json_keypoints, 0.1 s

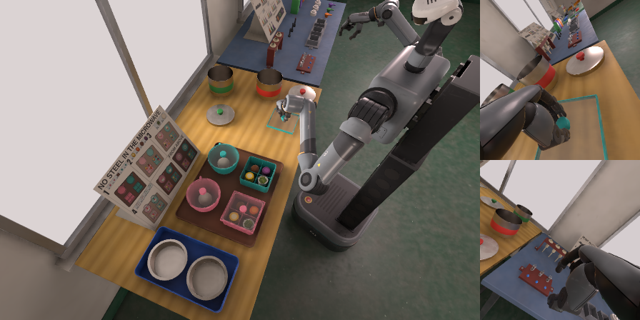R 468 -419 236, 24 8 -97, 91 34 25, 26, tips 17 17 123, 26 76 125, 6 43 74, -13 41 66. L 435 125 49, 1 0 -100, -80 61 -1, 18, tips 16 -27 124, 25 -62 126, 6 -61 125, -13 -41 58. Base. Camera -39 942 1026, 39 -40 -83, -73 -69 -1
{"right": {"points": [440.1, -428.6, 352.3, 447.5, -427.0, 230.4, 489.1, -411.2, 241.8], "thumb": [16.9, 17.3, 123.2], "index": [26.2, 76.1, 125.0], "middle": [5.6, 43.3, 74.4], "ring": [-13.1, 40.6, 66.5]}, "left": {"points": [434.2, 125.7, 169.2, 420.3, 136.9, 49.0, 450.6, 113.7, 49.4], "thumb": [16.3, -26.7, 123.6], "index": [24.9, -62.2, 125.5], "middle": [5.6, -60.5, 124.6], "ring": [-13.4, -41.2, 57.8]}, "base": [0.0, 0.0, 0.000]}

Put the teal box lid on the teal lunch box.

{"right": {"points": [440.0, -428.6, 352.4, 447.3, -427.0, 230.4, 489.1, -411.1, 241.9], "thumb": [17.0, 17.1, 123.2], "index": [26.1, 76.2, 125.0], "middle": [5.6, 43.4, 74.2], "ring": [-13.2, 40.6, 66.6]}, "left": {"points": [435.9, 129.8, 208.1, 428.2, 136.2, 88.0, 445.7, 122.9, 88.2], "thumb": [19.3, -49.6, 116.7], "index": [23.8, -48.6, 120.9], "middle": [5.6, -52.0, 120.9], "ring": [-13.3, -42.0, 56.7]}}
